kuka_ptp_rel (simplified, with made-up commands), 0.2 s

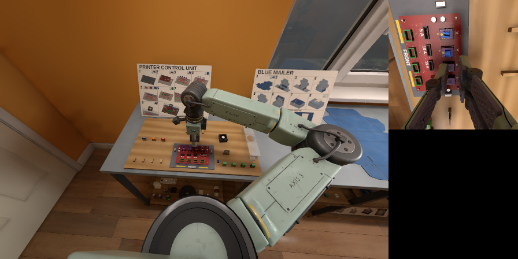R joints 60 95 -81 128 -80 94 -19, 597 30 84, 1 0 -100, 100 -4 1, 15. Torso joints 591. Base. Head 4 48. Camera 234 6 568, 67 5 -74, 7 -100 0

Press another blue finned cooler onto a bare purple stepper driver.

PTP_REL {A1 2.93, A2 0.93, A3 1.18, A4 -4.22, A5 1.00, A6 1.21, A7 -0.56}
GRIP(18.1)
